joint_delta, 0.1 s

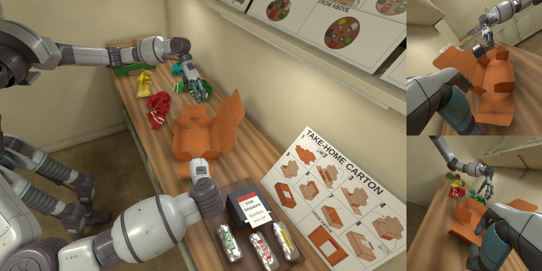R joints 75 42 -43 78 111 -78 -70, 766 -203 935, 0 34 -94, 0 94 34, 13, tips 24 34 133, 26 82 136, 8 54 93. L joints 71 51 -33 94 88 -72 -35, 764 280 994, 8 -12 -99, -49 86 -14, 119, tips 21 13 152, 30 -129 154, 6 -129 155. Torso joints 462. Base. Camera 748 -696 1659, 5 71 -70, 100 -6 2

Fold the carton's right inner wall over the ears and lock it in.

R496498500496498502495499t500500500i500500500m500500500 L499496493520468515567500t500495501i500502501m500501500 B500500500
